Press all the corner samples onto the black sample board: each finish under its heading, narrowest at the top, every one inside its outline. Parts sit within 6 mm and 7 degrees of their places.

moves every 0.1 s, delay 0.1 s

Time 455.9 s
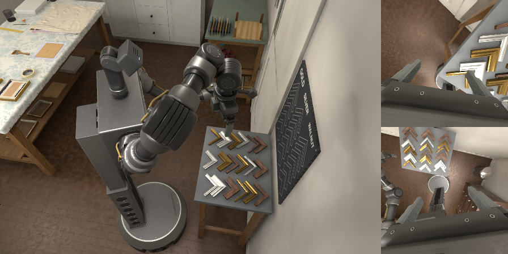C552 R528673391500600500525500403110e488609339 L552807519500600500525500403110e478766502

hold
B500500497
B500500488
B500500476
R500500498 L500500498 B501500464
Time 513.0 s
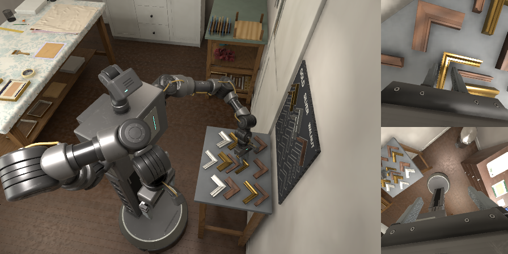C552 R477684324500600500451500413110e412620314 L580831443515597479418500443033e546741510

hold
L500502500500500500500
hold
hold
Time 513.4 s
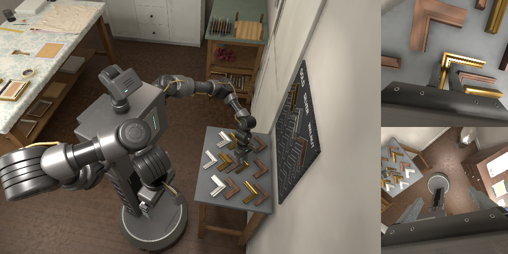C552 R477684324500600500451500413110e412620314 L580833443515597479418500443019e545742509

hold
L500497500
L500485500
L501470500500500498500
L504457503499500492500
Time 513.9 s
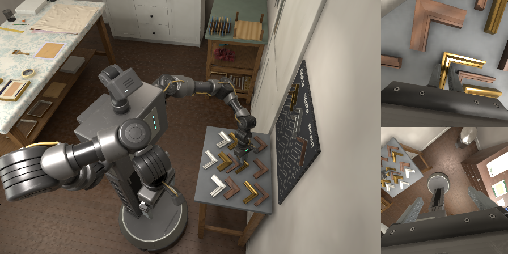C552 R477684324500600500451500413110e412620314 L580831443515597479418500443019e546741510

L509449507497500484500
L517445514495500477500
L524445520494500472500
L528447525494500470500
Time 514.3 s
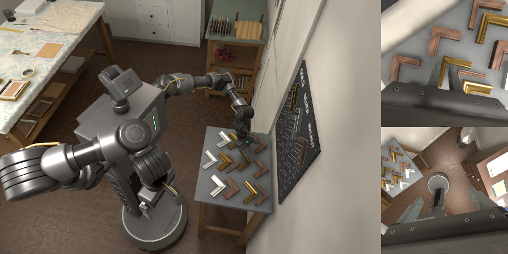C552 R477684324500600500451500413110e412620314 L584811446534591476419515443017e543732521

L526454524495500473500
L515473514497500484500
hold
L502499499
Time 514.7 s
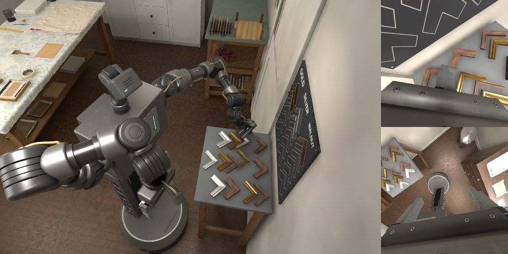C552 R476684325500600500451500413110e412620314 L593793454562572470428537441000e534725536

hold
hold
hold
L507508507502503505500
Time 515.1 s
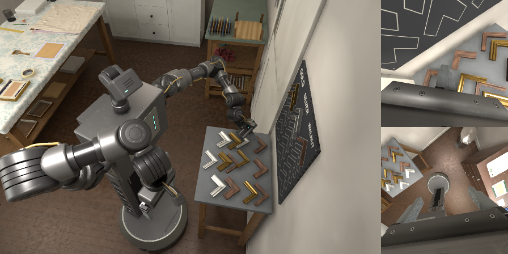C552 R477684324500600500451500413110e412620314 L594793454563572470429538441000e534725536

L515518511503505511532
L520525508501505517500
L518529502499503522500
L502534497498501525500
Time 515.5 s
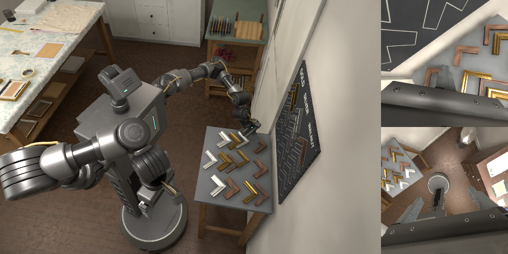C552 R476684324500600500451500413110e412620314 L598799457551580469421529446002e536725533

L482538494499500526500
L465540493500500526500
L458538494501500525500
L462531497501500520500
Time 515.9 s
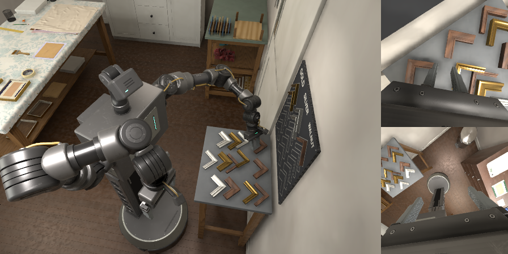C552 R477684324500600500451500413110e412620314 L594814455519592466416498446032e542731523

L471522499501500514500
L484511500501500508500
L494503500
L499500499500500500500
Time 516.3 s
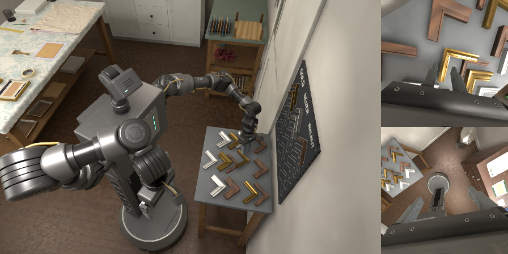C552 R477684324500600500451500413110e412620314 L581824454498595468418480446032e543736518

hold
hold
L501505498
L501511496
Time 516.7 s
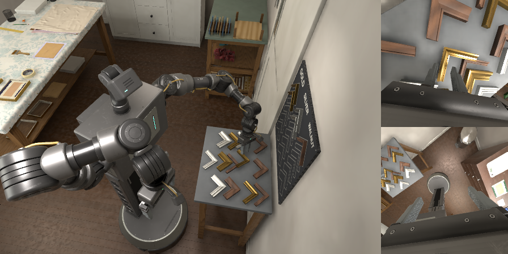C552 R476684324500600500451500413110e412620314 L581824454498595468418480446032e543736518

L500516494
L500516495
L499513496
L499509497500500500468
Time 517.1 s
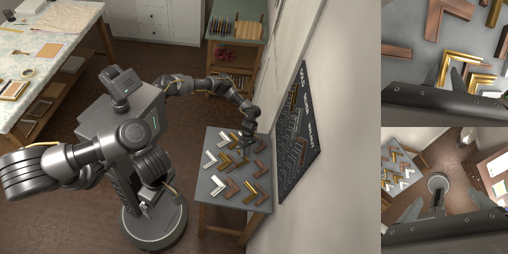C552 R477684324500600500451500413110e412620314 L581830452498595468418480446032e544739515

L500505498
hold
hold
hold
